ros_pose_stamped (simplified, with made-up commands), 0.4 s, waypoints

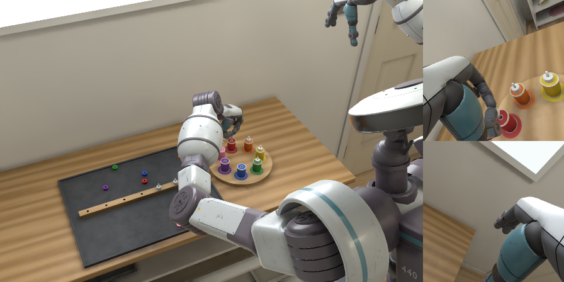R 694 -401 531, 0 0 -100, 99 -14 0, 119, tips 21 -14 152, 30 130 154, 6 130 155. L 857 -88 95, 3 -6 -100, -41 91 -7, 0, tips 24 -48 132, 28 -68 135, 9 -56 79. Camera -356 694 1272, 66 -38 -64, -49 -87 1
right_pose: {position: {x: 0.6944, y: -0.4009, z: 0.5311}, orientation: {x: 0.754, y: 0.656, z: 0.001, w: 0.001}}
right_gripper: {position: 0.1190}
right_thumb: {thumb_x: 0.0213, thumb_y: -0.0136, thumb_z: 0.1519}
right_index: {index_x: 0.0299, index_y: 0.1296, index_z: 0.1536}
right_middle: {middle_x: 0.0058, middle_y: 0.1303, middle_z: 0.1545}
left_pose: {position: {x: 0.8565, y: -0.0881, z: 0.0954}, orientation: {x: -0.210, y: 0.977, z: -0.032, w: 0.007}}
left_gripper: {position: 0.0000}
left_thumb: {thumb_x: 0.0242, thumb_y: -0.0476, thumb_z: 0.1324}
left_index: {index_x: 0.0281, index_y: -0.0676, index_z: 0.1349}
left_middle: {middle_x: 0.0090, middle_y: -0.0556, middle_z: 0.0790}

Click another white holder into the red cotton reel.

right_pose: {position: {x: 0.6948, y: -0.4007, z: 0.5308}, orientation: {x: 0.754, y: 0.656, z: 0.001, w: 0.001}}
right_thumb: {thumb_x: 0.0212, thumb_y: -0.0135, thumb_z: 0.1519}
left_pose: {position: {x: 0.8564, y: -0.0887, z: 0.0892}, orientation: {x: -0.209, y: 0.977, z: -0.041, w: 0.011}}
left_thumb: {thumb_x: 0.0249, thumb_y: -0.0532, thumb_z: 0.1297}
left_index: {index_x: 0.0290, index_y: -0.0618, index_z: 0.1319}
left_middle: {middle_x: 0.0091, middle_y: -0.0556, middle_z: 0.0790}
